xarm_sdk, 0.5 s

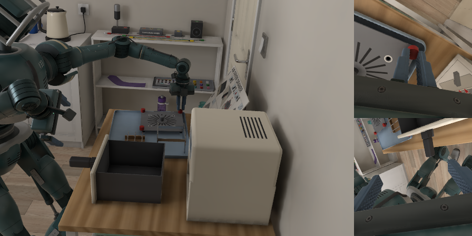R 409 -171 1079, -14 70 -70, 27 -65 -71, 110. L 437 611 828, -1 0 -100, 77 63 0, 13. Base. Camera 1090 -910 1587, -36 82 -44, 90 43 5
right.set_servo_cartesian([409.1, -171.0, 1078.6, -134.7, -5.3, 16.7])
right.set_gripper_position(850)
left.set_servo_cartesian([436.8, 610.6, 827.6, -179.8, -0.4, 129.3])
left.set_gripper_position(102)
base.move(0.0, 0.0, 0.0)

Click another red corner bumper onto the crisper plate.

right.set_servo_cartesian([408.7, -171.1, 1078.9, -134.7, -5.3, 16.7])
left.set_servo_cartesian([436.8, 610.5, 824.1, -179.8, -0.1, 129.3])
left.set_gripper_position(231)
base.move(-0.1, 0.0, 0.0)
